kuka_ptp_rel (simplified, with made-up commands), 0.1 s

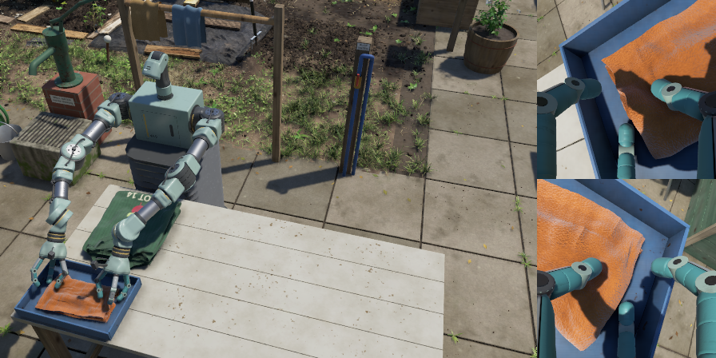R joints 92 7 -117 36 -106 44 -60, 836 -129 52, 70 3 -71, 2 -100 -2, 56, tips 0 -36 147, 31 18 146, -31 18 146. L joints 94 6 -120 39 -106 43 -54, 830 114 50, 70 -3 -71, -2 -100 2, 57, tips 0 36 146, 31 -18 146, -32 -18 146. Torso joints 248. Base. Camera 1623 906 1523, -71 -20 -68, -27 96 1

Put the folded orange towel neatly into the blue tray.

R: PTP_REL {A1 0.40, A2 0.38, A3 0.22, A4 0.62, A5 0.11, A6 0.03, A7 0.19}
R: GRIP(55.8)
L: PTP_REL {A1 0.47, A2 0.16, A3 -0.44, A4 0.88, A5 -0.86, A6 -0.07, A7 1.85}
L: GRIP(56.5)
